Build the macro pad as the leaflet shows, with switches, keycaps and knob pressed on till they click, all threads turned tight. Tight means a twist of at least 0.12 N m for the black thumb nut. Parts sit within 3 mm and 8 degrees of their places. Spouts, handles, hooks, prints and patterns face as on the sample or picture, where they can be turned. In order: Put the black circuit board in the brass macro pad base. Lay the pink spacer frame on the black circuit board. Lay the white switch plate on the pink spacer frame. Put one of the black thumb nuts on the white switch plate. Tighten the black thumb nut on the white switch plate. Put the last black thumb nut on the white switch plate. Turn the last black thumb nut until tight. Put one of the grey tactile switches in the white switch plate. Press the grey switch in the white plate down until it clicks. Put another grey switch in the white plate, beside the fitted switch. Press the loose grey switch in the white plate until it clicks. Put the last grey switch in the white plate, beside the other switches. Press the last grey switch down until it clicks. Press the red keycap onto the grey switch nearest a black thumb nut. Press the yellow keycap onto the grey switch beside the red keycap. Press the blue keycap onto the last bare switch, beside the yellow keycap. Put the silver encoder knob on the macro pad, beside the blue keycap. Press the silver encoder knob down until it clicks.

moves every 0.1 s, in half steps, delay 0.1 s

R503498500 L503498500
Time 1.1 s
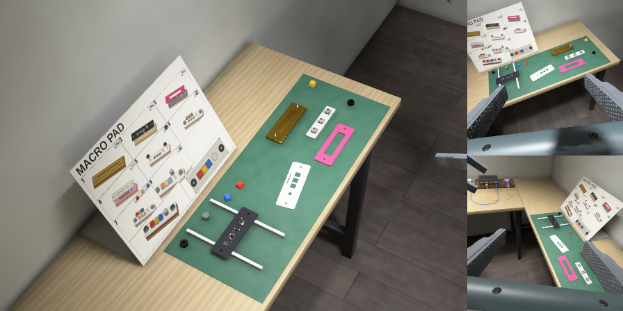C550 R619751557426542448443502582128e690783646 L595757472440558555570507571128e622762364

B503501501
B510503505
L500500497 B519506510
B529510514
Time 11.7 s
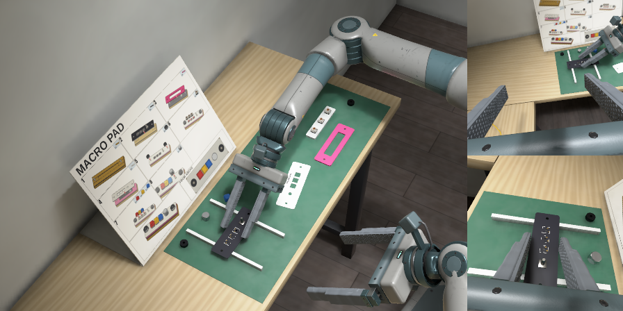C550 R484849485459564435415500553048e563800597 L529776417428558538551507586128e582780320

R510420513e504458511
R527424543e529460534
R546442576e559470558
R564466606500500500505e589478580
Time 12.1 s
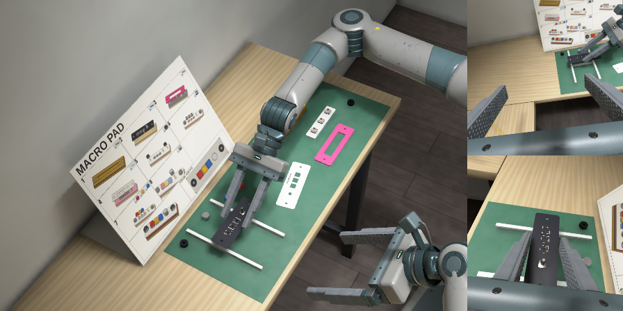C550 R486839487459564435416500554048e564794600 L529776417428558538551507586128e582780320

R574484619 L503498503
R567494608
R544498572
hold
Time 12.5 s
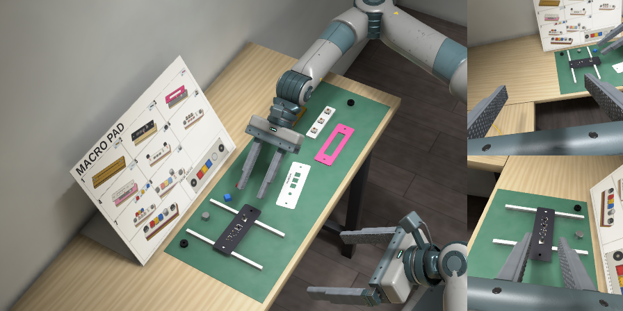C550 R496835505458564435416500554043e580791613 L529776418428558538551507586128e582781320

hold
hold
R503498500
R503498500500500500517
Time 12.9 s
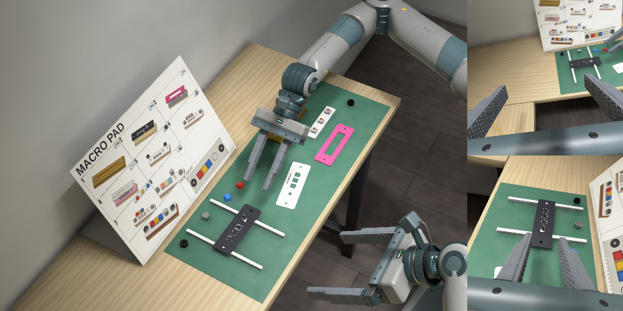C550 R498835509459564435416500554043e584791615 L529776417428558538551507586128e582781320

R499498494
R494502485
R485506467
R475512449500502500500
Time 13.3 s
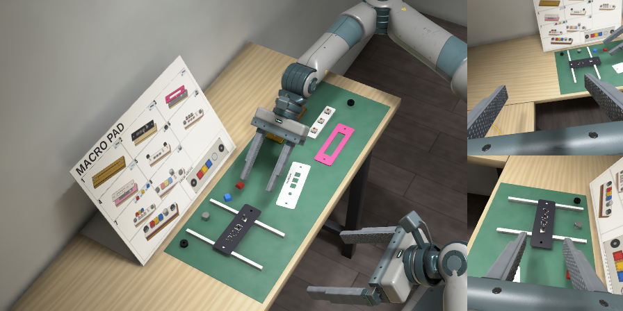C550 R498835509459564435416500554060e584791615 L529776418428558538551507586128e582781320

R466514434
R462516426
R466514434502502501500
R475510449
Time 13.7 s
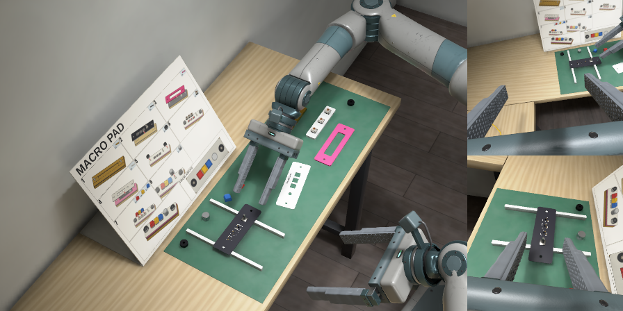C550 R493838500459564435416500554060e575793609 L529776417428558538551507586128e582781320

R484506469
R493502484500502500500
hold
hold
